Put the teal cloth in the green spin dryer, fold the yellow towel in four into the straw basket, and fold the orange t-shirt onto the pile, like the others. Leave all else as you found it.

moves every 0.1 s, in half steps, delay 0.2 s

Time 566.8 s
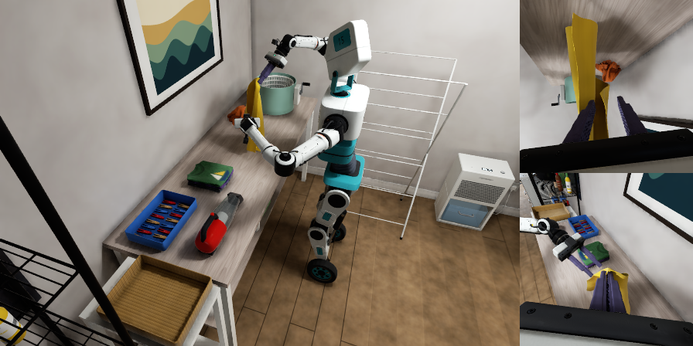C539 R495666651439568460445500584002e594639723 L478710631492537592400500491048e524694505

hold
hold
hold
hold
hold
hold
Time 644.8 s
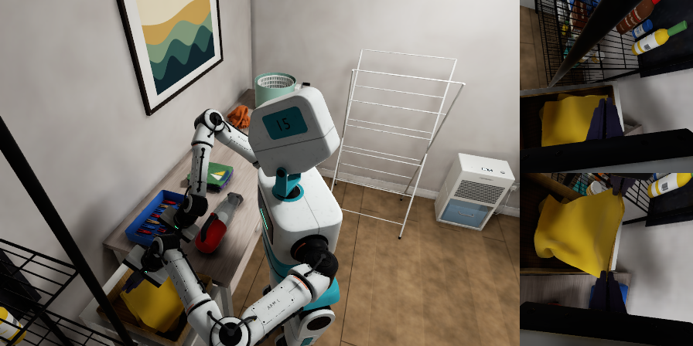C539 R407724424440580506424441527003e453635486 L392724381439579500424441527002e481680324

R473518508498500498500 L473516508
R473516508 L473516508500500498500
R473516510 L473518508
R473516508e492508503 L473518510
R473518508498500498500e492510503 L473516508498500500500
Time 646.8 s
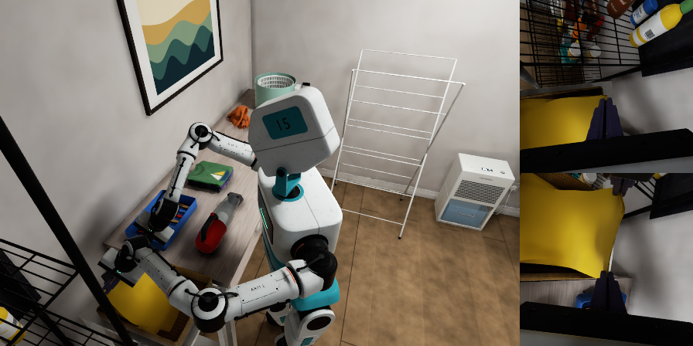C539 R384738431445583505421446528003e442653494 L369738388442582498421445528002e468686344

R506492498 L506492498
R512484495500500502500 L514484495
R525472492 L525472490
R533462490502500502500 L533462488502500502500
R537454489502500502500 L537456489
R539454487502500504500 L539454487502500502500
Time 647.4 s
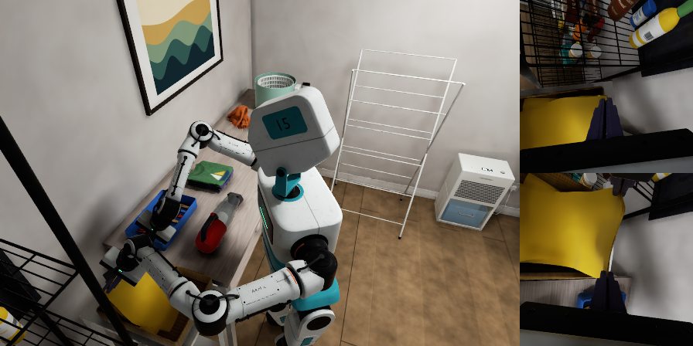C539 R388734430443582505421444527003e444649494 L373734387442581498422444528002e471684339

R539454487 L539454487
R539454487502500502500e523466492 L537454487500500502500e522474467
R539454487502500502500 L539456487500500502500e524474470
R539454487502500504500 L539454487502500502500e524476472
R539454487 L539454487502500502500
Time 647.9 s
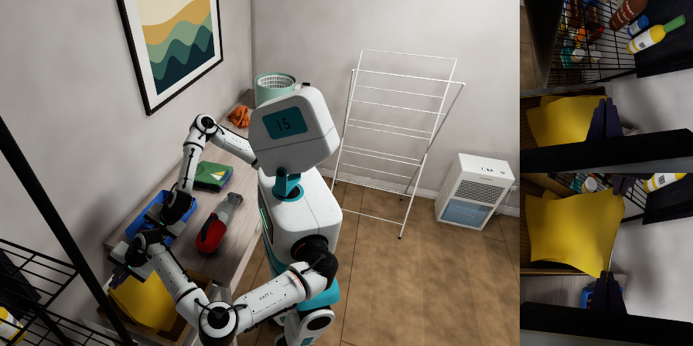C539 R399721426441580506423442526003e449641492 L384721383439579499423442527002e477678329

R539454489502500504500 L539454489502500502500
R537454489 L537452489502500502500
R537452487502502504500 L537452487502502502500
R537452487 L537452487502502504500
R537452487502500504500 L537454487
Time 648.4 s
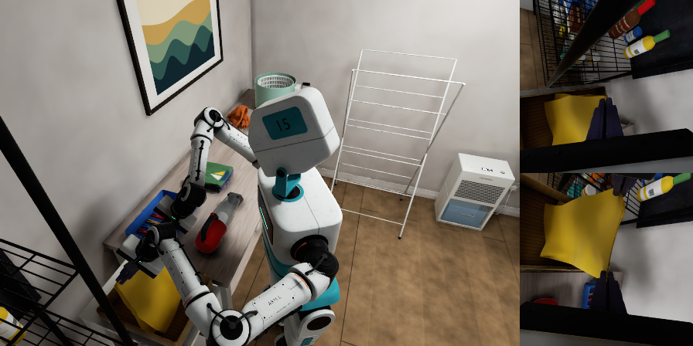C539 R410707422438578507426438526003e455634490 L395707380437577501425439526002e484673322

R537452489e529472490 L537454489502500502500
R537454489502500504500 L537452489504502502500
R537452487502500504500 L537452487504502504500
R537454487502500504500 L537454487
R539456489 L539456489502500502500
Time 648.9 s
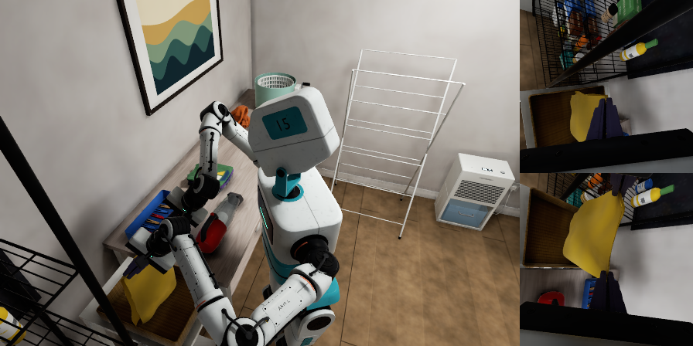C539 R419695419435576508428435525003e462627487 L405695376434575504428436525002e492669316

R541460487500500502500 L541460487
R547470483 L547472483502502498500
R551482482500500498500 L551482482500502496500
R556492480498500496500e523486480 L555490482500502494500e538492479
R559496482498500494500e523486480 L557494482498502494500
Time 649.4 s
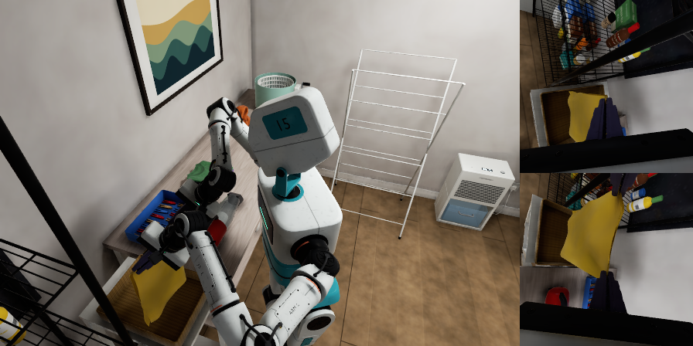C539 R431685415434574508429434525003e468623483 L416685372434575506429434525002e499667311

R561496482498500494500e522490477 L562496480498502494500
R560496480498500494500e518494477 L562498480501500492500
R558498480498502494500e500506474 L560498480501500492500
R558500480499500492500e484516471 L556500480499502492500
R549512483497500492500e476522472 L547512483499502490500
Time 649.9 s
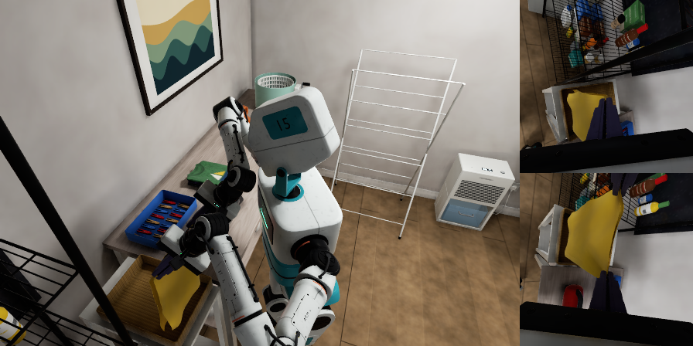C539 R449683409438578507426438526003e472621477 L434684366438578506425439526002e510666305

R537524487497500490500e483516481 L539524487499502488500
R523542492497500488500e492508493 L525542492497502488500
R514556495495500486500e486510499 L512556495497500486500
R508564499495500486500 L508564499497500484500
R506564498495500486500 L506564498497502484500
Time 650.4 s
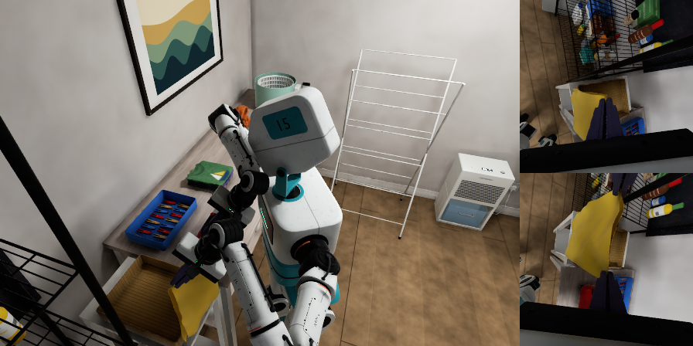C539 R458690406445583504421446527003e468625473 L443690363445583505421446528002e515669303

R508562497495500486500 L508562497497502486500
R508556497495500486500e466530500 L508556497497500488500
R506542498497500490500e470526500 L506542498499500490500
R502528500496500494500 L502528500499500492500
R502514500
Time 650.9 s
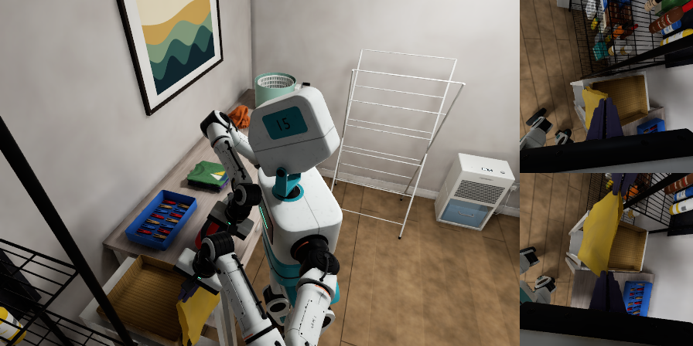C539 R460707405456590501414457530003e460632472 L445707362457590504414458530002e513673302

L502504500
hold
hold
hold
hold
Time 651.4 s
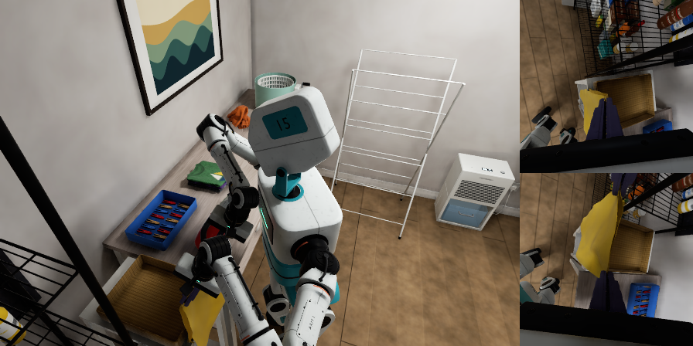C539 R460709405457590500414459530003e459633472 L445709362459591503413460530002e513674302

hold
hold
hold
hold
hold
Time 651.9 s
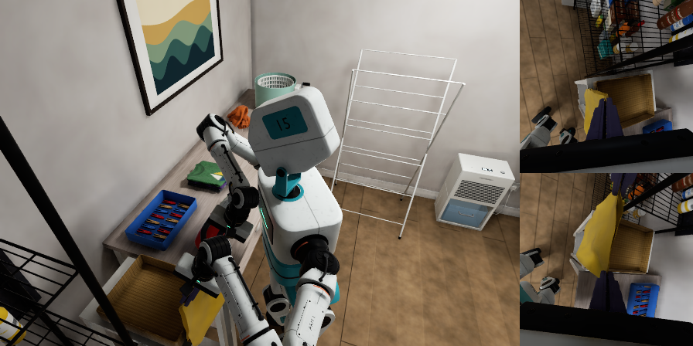C539 R460709405457590500414459530003e459633472 L445709362459591503413460530002e513674302

hold
hold
hold
hold
hold
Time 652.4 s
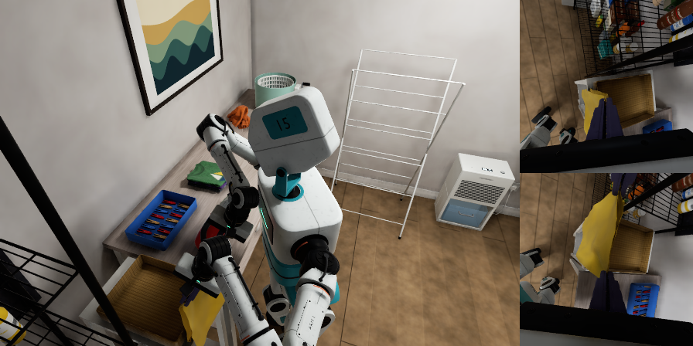C539 R460709405457590500414459530003e459633472 L445709362459591503413460530002e513674302

hold
hold
hold
hold
hold
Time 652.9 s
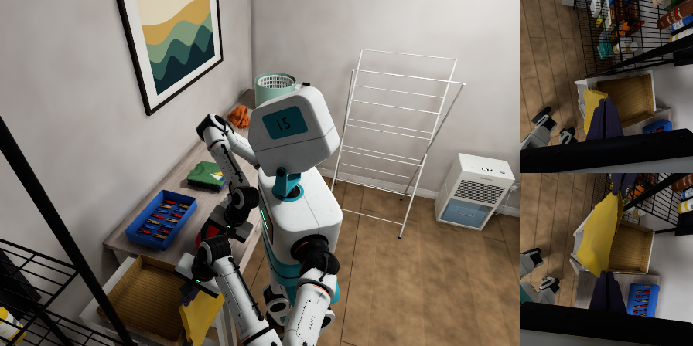C539 R460709405457590500414459530003e459633472 L445709362459591503413460530002e513674302

hold
hold
hold
hold
hold
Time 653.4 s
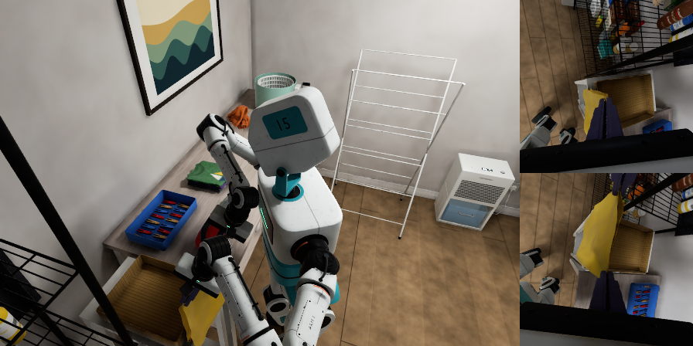C539 R460709405457590500414459530003e459633472 L445709362459591503413460530002e513674302

L498500500
R496500500 L496500500
R492500501 L494500502
R488498505 L488498505500500502500
R481498507502500502500 L481498507500500504500
R475498508 L475498508500500504500
R471498508502500504500 L471498510500500504500
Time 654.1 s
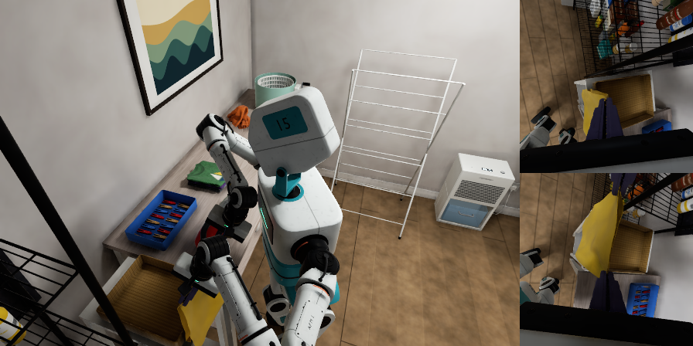C539 R458709406457590500414459530003e458633474 L443709363458591503414459530002e511674303

R471498510 L469498510500500504500
R471498510502500504500 L471498510500500504500
R469498510 L471498510500500506500
R469500510 L469500510
R471502510500500502500 L469502510498498504500
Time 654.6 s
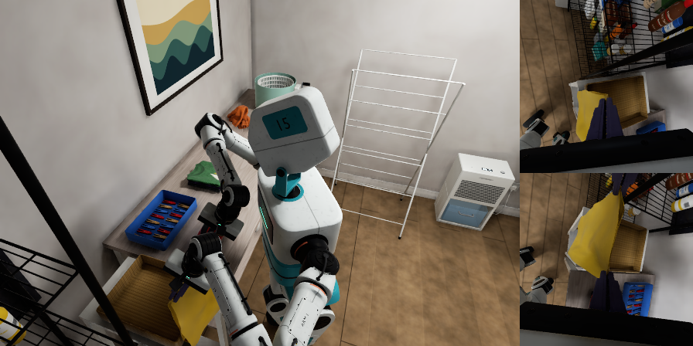C539 R450708408454589501415456529003e456634477 L436708366455589503415456530002e506673306

R471504510502500504500 L471504510498498504500
R473506510502500504500 L471506510500500504500
R471510510 L471508508500500504500
R471512508500500502500 L471510510500500504500
R471510510502500504500e497502510 L471510510500498504500
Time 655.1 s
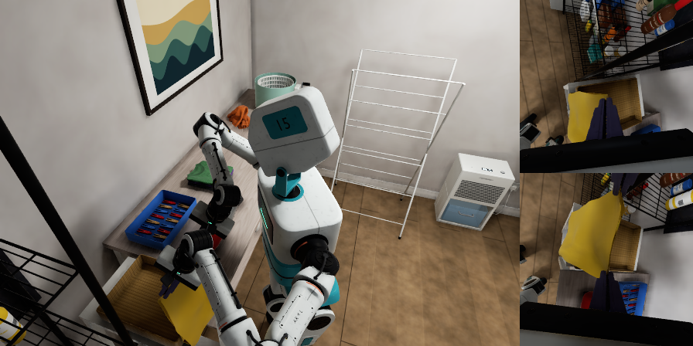C539 R443709411452588502416453529003e453636481 L427710368452588502416454529002e500674309

R473510510e499500510 L473510508500498504500e485498509
R473510508 L473510508500500504500e487498509
R473510508500500502500 L473510510500500504500
R471510510500500504500 L471512510
R471510510 L471510510500498504500
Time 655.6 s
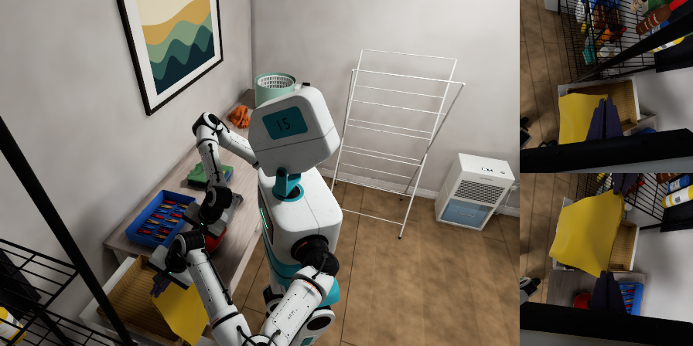C539 R435713414450587503417452529003e452637483 L420712371449586501418451529002e496674311

R473510510502500502500 L471510510
R473510510502500504500 L473510508500500504500
R471510508 L473510508500500504500
R471512508500500502500 L473510510500500504500
R471512510500500502500 L471512510500498504500
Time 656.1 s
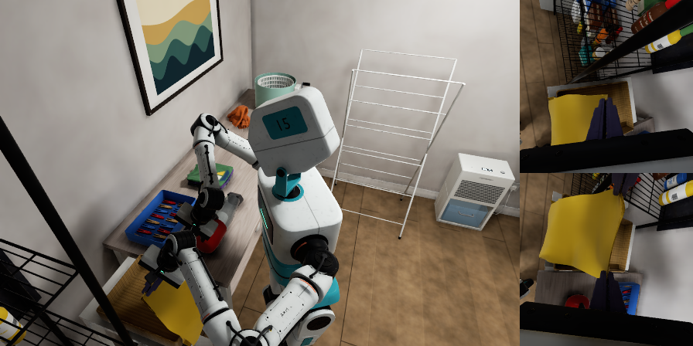C539 R426716417448585504419449528003e450640486 L411716374446584500419449529002e491676315

R473512510502500502500 L471512510
R473510510502500504500 L471510508500500504500
R473510508 L473512508
R473512508 L473512508
R473514508 L473512510
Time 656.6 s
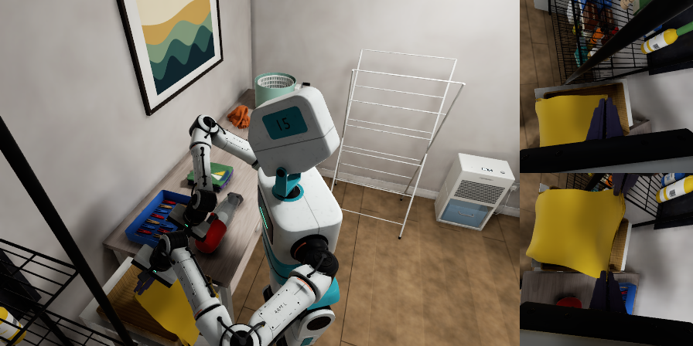C539 R420719419446584505420447528003e448642488 L404719376444583500420447528002e486677318

R473514510 L473512508498498502500
R473512510 L473514508
R473512508500500502500e498504506 L473514508500500502500
R473514508 L473514508
R473512508 L473512508500500502500
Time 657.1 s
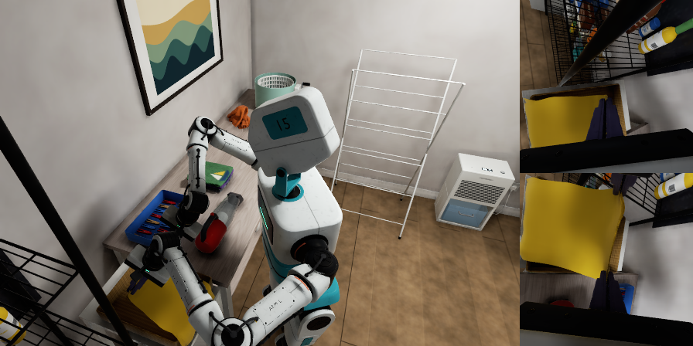C539 R412722422446584504420447528003e446645491 L397722379444583499420447528002e482679323

R473514508 L473512510
R473514510 L473514508
R473514510 L473514508500500502500
R473512508 L473512508
R475512508500500502500 L475512510e485498521
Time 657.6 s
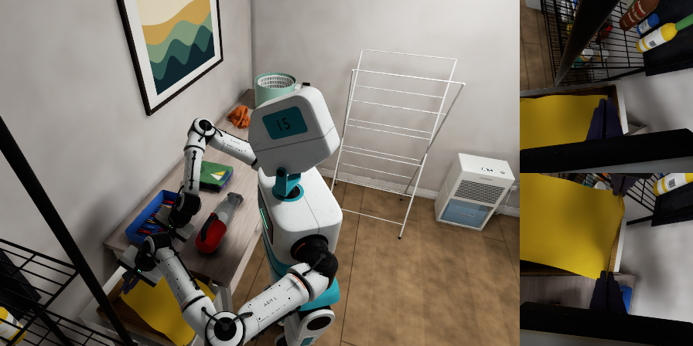C539 R405726424445584505420446528003e444648493 L390726381443582499421446528002e478681327

R475514510 L473514510
R473514510 L473514508500500502500
R473514508 L475514508
R476514506 L475514508
R475514508e496504500 L473514508
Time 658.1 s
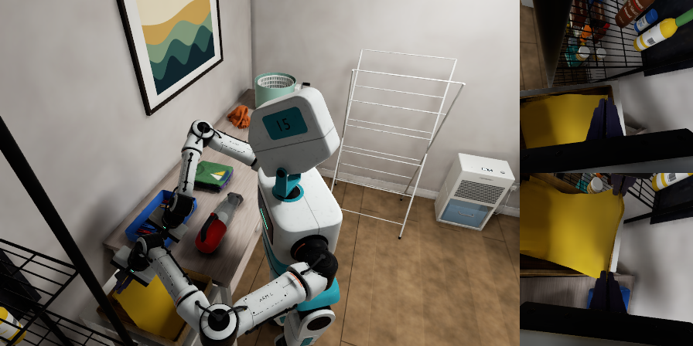C539 R398730427445583505421446528003e442652495 L383730384443582498421446528002e474682333

R473514510 L473514508
R473514508 L475514508
R475516508 L475516508
R475516508 L473516508
R473516508 L473514508
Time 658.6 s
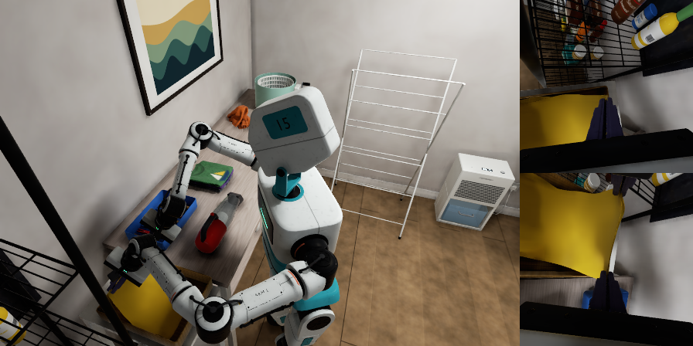C539 R391734429445583505421446528003e441654496 L376734386443582498421446528002e471684339

R473514508 L475514508
R479512507 L479512507
R484510505 L484510505
R488506505 L488508503
R492504503 L492504503
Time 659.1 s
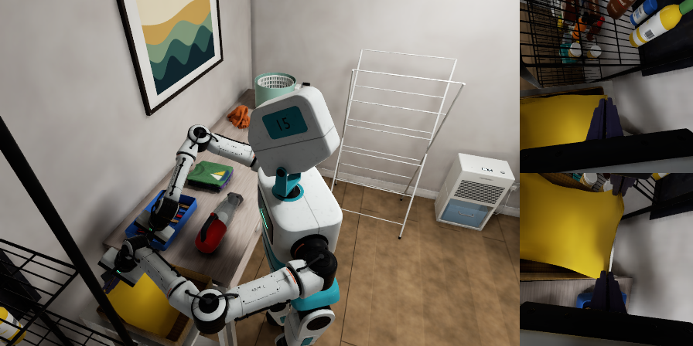C539 R384738431445583504421446528003e440658497 L369738388443582498421445528002e468686345

hold
L498500500
hold
L500500500
hold
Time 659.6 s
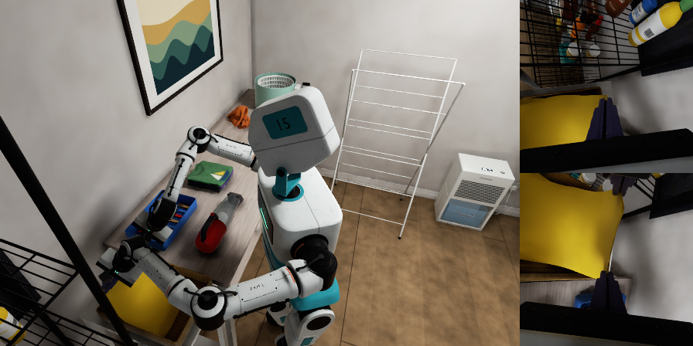C539 R383739431445583504421446528003e439658497 L368739389443582498421445528002e468686346

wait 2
R500500504 L500500504
R499502508502500500500 L499500508
R499502514 L499502514500498500500
R499504518 L501504518
R499504520 L501504520
R499504520 L499504518
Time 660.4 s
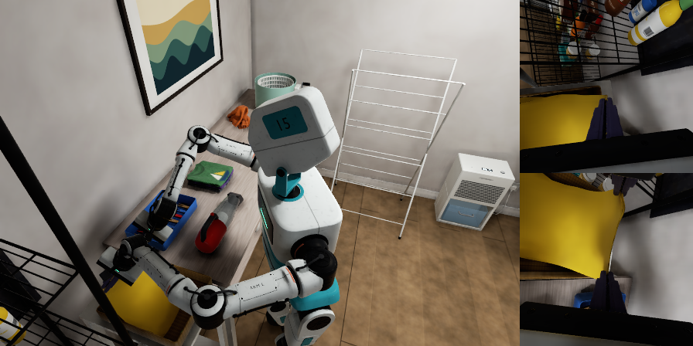C539 R383739433445583505421445527003e440658499 L368739391443582498421445527002e467687348

R495502516 L493504516
R489500513 L489502513
R487500509 L489500509
R492500505 L491500507
R496500502
